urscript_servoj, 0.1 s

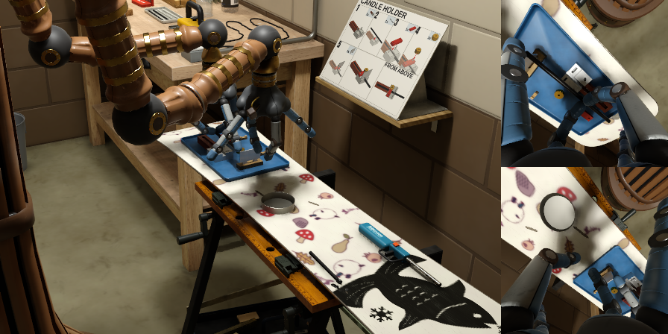R joints -4 9 -10 95 2 -104 -67, 590 -121 891, 0 0 -100, 14 99 0, 28, tips 0 -24 179, 146 0 158, 0 24 179, -146 0 158. L joints 34 17 -60 89 15 -96 19, 604 113 853, 1 -1 -100, -99 14 -1, 1, tips 0 10 163, 134 0 168, 0 -10 163, -133 0 168. Torso joints 570. Base. Camera -425 -1400 1654, 54 71 -44, 80 -60 0
servoj([-0.0763, 0.1578, -0.1767, 1.6649, 0.0284, -1.8164, -1.1701]) # right
rq_move(218) # right
set_thumb([0.000, -0.024, 0.179]) # right
set_index([0.146, 0.000, 0.158]) # right
set_middle([0.000, 0.024, 0.179]) # right
set_ring([-0.146, 0.000, 0.158]) # right
servoj([0.5922, 0.2978, -1.0489, 1.5448, 0.2682, -1.6779, 0.3325]) # left
rq_move(254) # left
set_thumb([0.000, 0.010, 0.163]) # left
set_index([0.134, 0.000, 0.168]) # left
set_middle([0.000, -0.010, 0.163]) # left
set_ring([-0.133, 0.000, 0.168]) # left
set_torso([0.570])
set_base([0.000, 0.000, 0.0000])

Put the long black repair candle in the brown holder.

servoj([-0.0766, 0.1590, -0.1769, 1.6650, 0.0278, -1.8178, -1.1696]) # right
set_thumb([0.000, -0.024, 0.178]) # right
set_index([0.145, 0.000, 0.158]) # right
set_ring([-0.145, 0.000, 0.158]) # right
servoj([0.5974, 0.2971, -1.0689, 1.5052, 0.2664, -1.6441, 0.3360]) # left
rq_move(255) # left
set_thumb([0.000, 0.006, 0.161]) # left
set_index([0.133, 0.000, 0.168]) # left
set_middle([0.000, -0.005, 0.160]) # left
set_base([0.000, 0.000, -0.0002])
